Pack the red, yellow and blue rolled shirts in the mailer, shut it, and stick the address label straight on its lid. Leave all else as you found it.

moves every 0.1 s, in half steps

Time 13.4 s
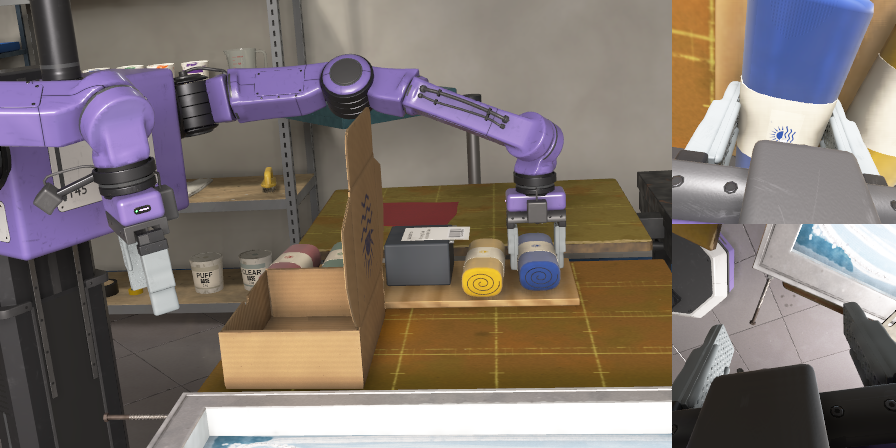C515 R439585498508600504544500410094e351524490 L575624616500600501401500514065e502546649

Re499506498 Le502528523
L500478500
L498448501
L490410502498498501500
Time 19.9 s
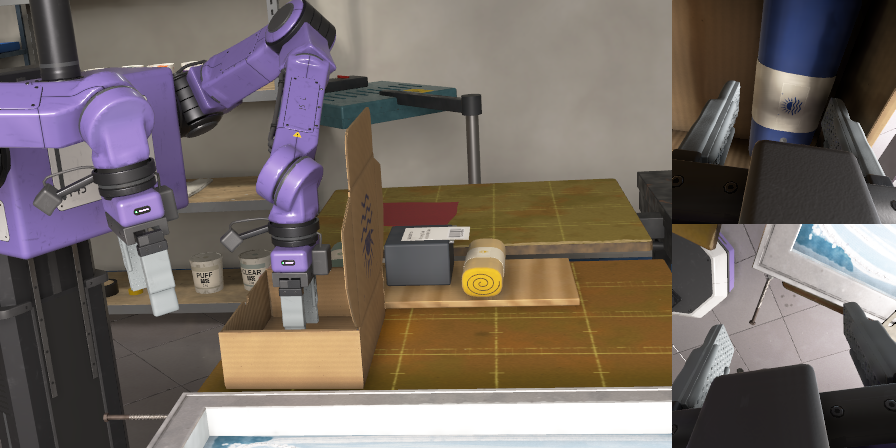C515 R439585498508600504544500410094e351524490 L478618544499600500483500402071e483520617

L514420606499534498500e530438615
L517430625499540498500e531446629
L522438633501544497500e529456639
L526444638500548496505e525468645
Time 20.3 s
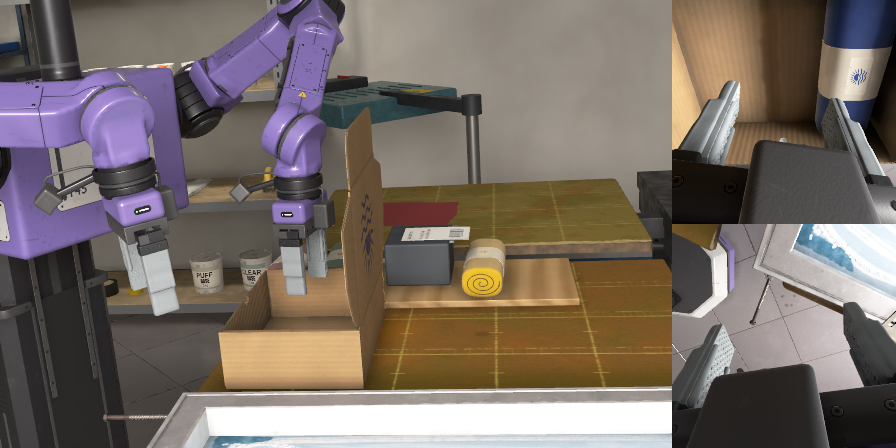C515 R439585498508600504544500410094e351524490 L481605564501600499462499408071e488511635

L530448637502550495500e519480652
L534450637502550495500e513496654
L541452637503550497500e506510659
L548454634503552497500e501526661
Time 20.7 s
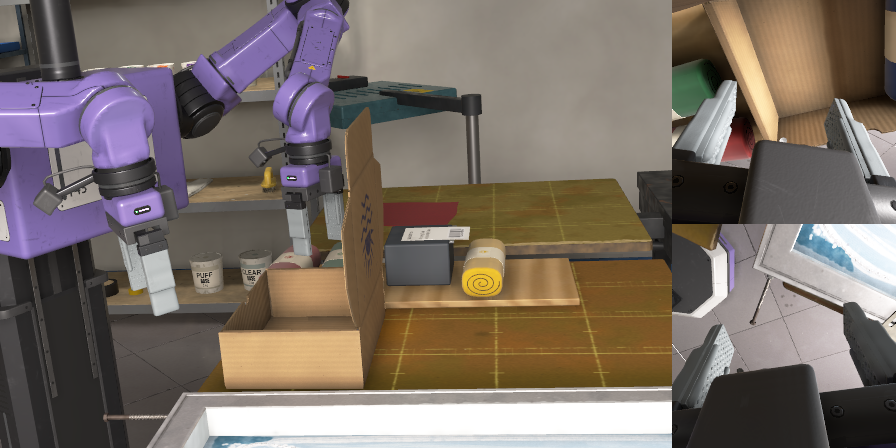C515 R439585498508600504544500410094e351524490 L485598582503600499442501419076e490509659

L556456631504552499500e494542659
L565460627506552498500e487558653
L576464623504552500500e482572640
L589472611505552502500e482578619
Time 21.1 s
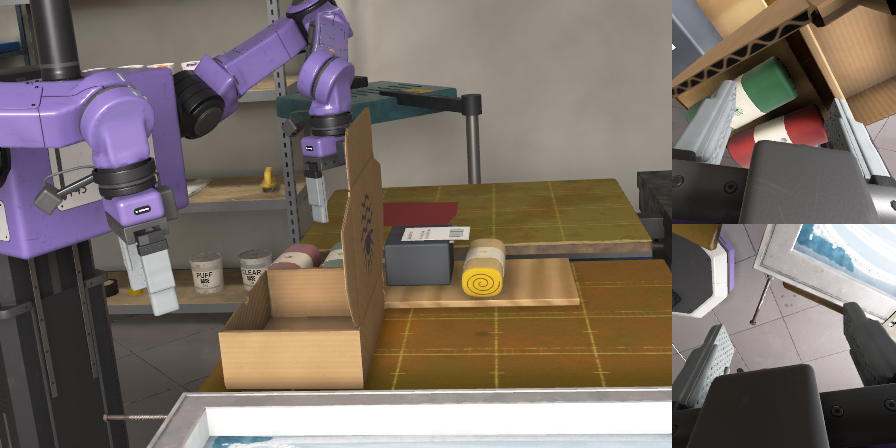C515 R439585498508600504544500410094e351524490 L494591601504600499422502438076e488516683

L603482599504552505500e485578594
L618494583504552505500
L630508563504552505500
L638522538505550507500
